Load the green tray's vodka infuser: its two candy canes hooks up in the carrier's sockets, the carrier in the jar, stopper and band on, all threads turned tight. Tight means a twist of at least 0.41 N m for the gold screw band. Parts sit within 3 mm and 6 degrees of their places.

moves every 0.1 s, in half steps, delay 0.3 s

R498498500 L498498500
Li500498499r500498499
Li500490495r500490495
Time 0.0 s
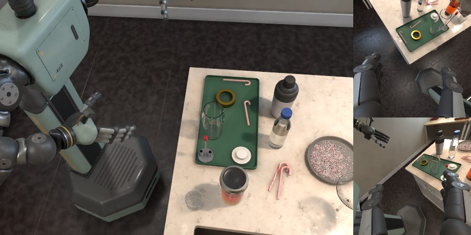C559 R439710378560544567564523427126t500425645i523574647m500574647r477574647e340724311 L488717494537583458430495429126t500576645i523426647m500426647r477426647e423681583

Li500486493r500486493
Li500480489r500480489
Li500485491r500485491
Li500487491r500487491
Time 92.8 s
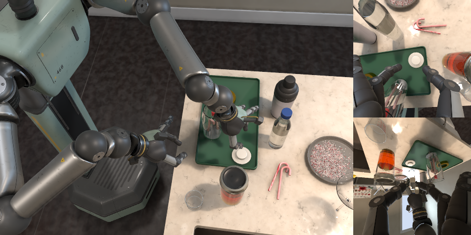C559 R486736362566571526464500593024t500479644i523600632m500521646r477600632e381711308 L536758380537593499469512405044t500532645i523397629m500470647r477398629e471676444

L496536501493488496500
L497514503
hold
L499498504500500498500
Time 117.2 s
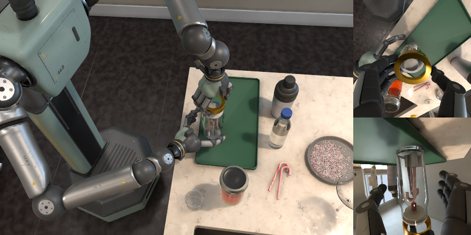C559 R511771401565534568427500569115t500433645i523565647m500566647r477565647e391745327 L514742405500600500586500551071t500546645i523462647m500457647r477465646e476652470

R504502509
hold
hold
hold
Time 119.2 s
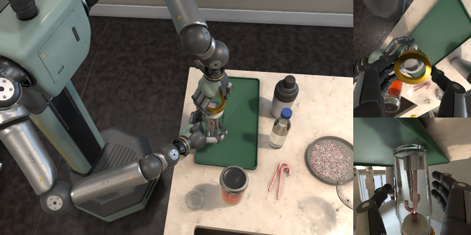C559 R513772403565534568428500569085t500446645i523547646m500548647r477547646e394745329 L514742405500600500586500551071t500546645i523462647m500457647r477465646e476652471

Rt500510500i500502500m500501500r500503500
R500500498t500503500i500496500m500498500r500497500
Rt500512499i500489499m500490498r500489499
Rt500522497i500483498m500482497r500483498
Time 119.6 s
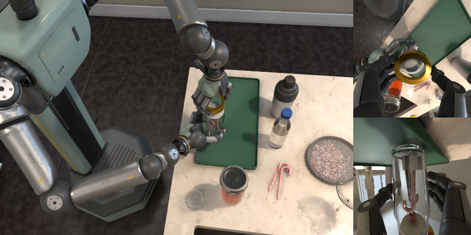C559 R513772404565534568428500569069t500453645i523541647m500539647r477541647e394746329 L514742405500600500586500551071t500546645i523462647m500457647r477465646e476652471

Rt500525496i500484498m500482497r500484498
Rt500528495i500483498m500481497r500483498
hold
hold
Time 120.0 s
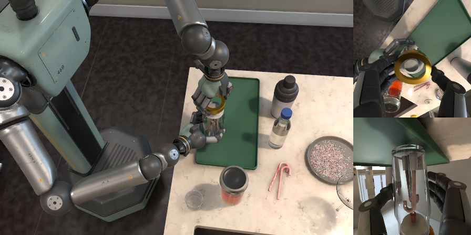C559 R513772404565534568428500569066t500455645i523539647m500539646r477539647e394746329 L514742405500600500586500551071t500546645i523462647m500457647r477465646e476652471

L498500500
L500504498
L499508496
L499508494
L499508494
L499508496
L500508498
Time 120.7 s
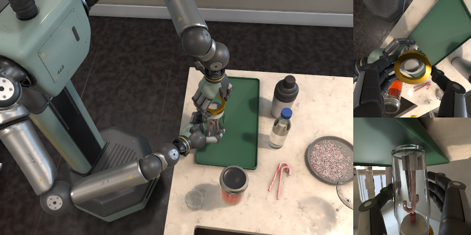C559 R513772404565534568428500569066t500455645i523538647m500538646r477538647e394746329 L514744404500600500586500551071t500546645i523462647m500457647r477465646e476653469

L500508500
L499510502
L497510503
L497510503
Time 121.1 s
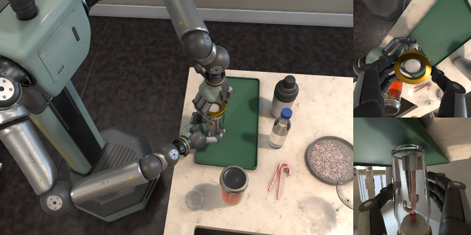C559 R513772404565534568428500569066t500455645i523538647m500538647r477538647e394745329 L514745403500600500586500551071t500546645i523462647m500457647r477465646e477654468

L499510502
L499510502
L499510502
L499510502
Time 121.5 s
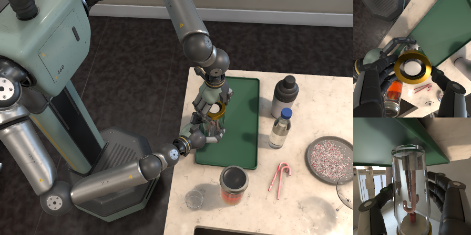C559 R513772404565534568428500569066t500455645i523538647m500538647r477538647e394746329 L514748403500600500586500551071t500546645i523462647m500457647r477465646e478656468

L499508502
L499508502
R499498502 L499498502
hold
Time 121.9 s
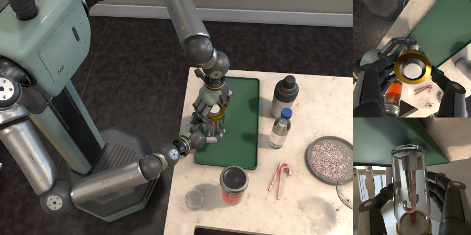C559 R513772404565534568428500569066t500455645i523538647m500538647r477538647e394746329 L514751403500600500586500551071t500546645i523462647m500457646r477465646e478657468

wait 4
L499498504500502498500t500480498i500511498r500505500
L499500504500530498500t500468494i500517497m500522497r500511499
L499502502502566500500t500461490i500521495m500526496r500516498
L499502502502584500500i500522495m500527495
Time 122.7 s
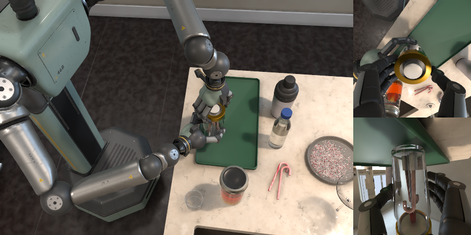C559 R513772404565534568428500569066t500454645i523538647m500538647r477538647e394746329 L514751403500600500586500551070t500546645i523463646m500457646r477465646e478657468

L499502502500588498500t500461489r500516497
L499502504500588498500t500462490r500515497
L499502504500590500500t500463491
L500502502500590498500t500464492i500521496m500526496r500514498
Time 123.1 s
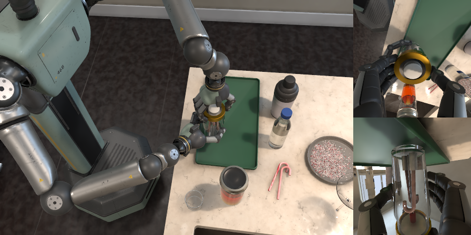C559 R513772404565534568428500569066t500454645i523538647m500538647r477538647e395746330 L514751403500600500600500505069t500545645i523463646m500457646r477466647e476654467

L500502502500588498500
L500502502500588498500t500465492i500520496
L500504502500588498500
L500502502500588498500t500466492m500525496
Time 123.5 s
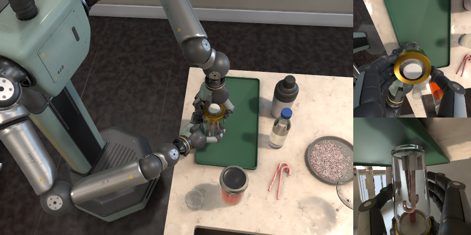C559 R514772404565534568428500569066t500454645i523538647m500538647r477538647e395746330 L514751403499600500581501441069t500545645i523463646m500457646r477466647e473650465

L500502502500588498500r500513498
L500504500498590500500
L500502500498590500500
L500502500498590499500
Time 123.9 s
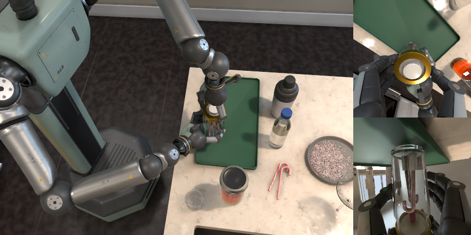C559 R514772404565534568428500569066t500454645i523538647m500538647r477538647e395746330 L514751404500600501527501404069t500545645i523463646m500457646r477466647e469646463

L500504500498588499500
L500504500498588500500
L500502498498590500500
L500502498498590500500
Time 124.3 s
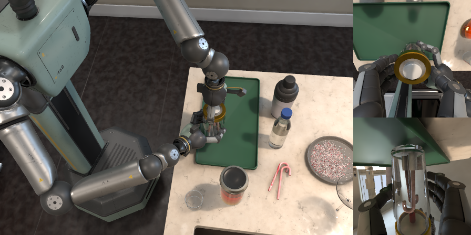C559 R514772403565534568428500569066t500454645i523538647m500538647r477537647e395745329 L514751404500600501462501408069t500545645i523463646m500457646r477466647e468645462

L498504499498590500500
L498504499498590500500
L498504499498578500500
L498504499499546502500
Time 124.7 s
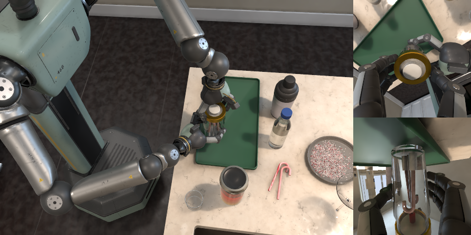C559 R514772403565534568428500569066t500454645i523538647m500537647r477537647e395745329 L514751404500600501417501444069t500545645i523463646m500457646r477466647e468645462

hold
hold
L499498502500500500500
hold
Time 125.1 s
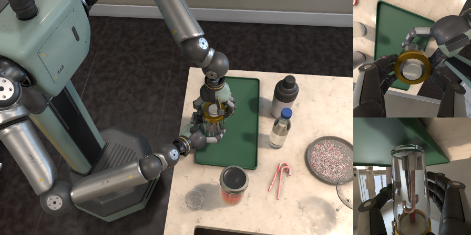C559 R514772403565534568428500569066t500454645i523538647m500537647r477537647e395745329 L514751404500600501400500494069t500545645i523463646m500457646r477466647e468645463

hold
hold
hold
L499498502500500500500
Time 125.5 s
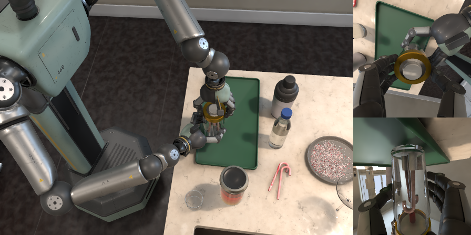C559 R514772404565534568428500569066t500454645i523538647m500537647r477537647e395746329 L515751404501600501400501495069t500545645i523463646m500457646r477466647e468645463

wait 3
Lt500479497i500512498m500515499r500508499
Lt500496500i500502500m500503500r500501500
Lt500501500i500499500m500499500r500499500
hold
Li500499500m500499500r500499500
Lt500499500i500499500m500499500r500499500
Ri500485497m500484498 Lt500503500i500496500m500496500r500495500
Lt500507500i500489500m500492500r500488500
Lt500508500m500494500r500485500
Lt500505500m500497500r500490500
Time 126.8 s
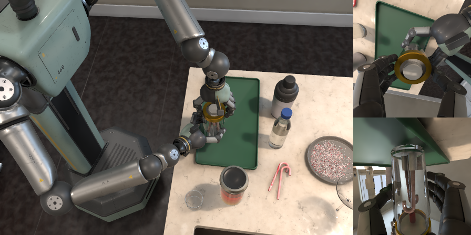C559 R513772404565534568428500569066t500454645i523538647m500537647r477537647e394745329 L515751404501600501400501494074t500548645i523461646m500455646r477464647e468645463

Lt500501500m500501500
Lt500498500m500501500
L497500503498484500500t500497500
L496502499498442500500t500498500e528530512
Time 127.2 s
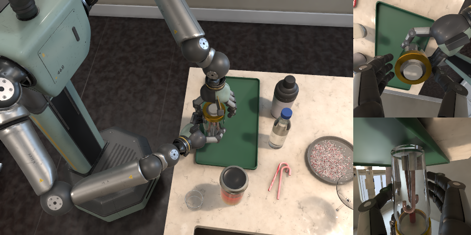C559 R513772404565534568428500569066t500454645i523537647m500538647r477537647e394746329 L515751404501600501400501494087t500554645i523451646m500449647r477450647e468645463

L495502497498408500500e545552515
L498502500500396500500e545558515
L499498502500394500500
L497498503500392500500
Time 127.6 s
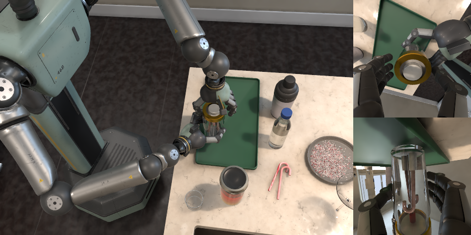C559 R513772404565534568428500569066t500454645i523537647m500538647r477537647e395746329 L514751403500600500406500466085t500552645i523450646m500450647r477450647e473650466

L497498503500394500500
L499500502500394500500
L499498502500394500500
L499498502500392500500e505518495
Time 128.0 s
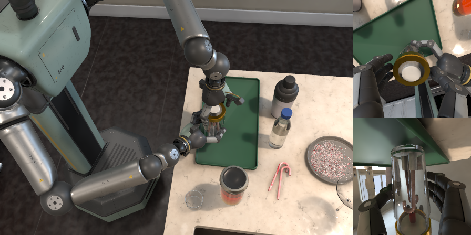C559 R513772404565534568428500569066t500454645i523538647m500538647r477537647e394745329 L514751403500600500459500409085t500552645i523450646m500450647r477450647e479658469

L499498502500394500500e500508492
L497498503500394500500e499504488
L497498503500392500500e500504492
L499498502500394500500e500506492
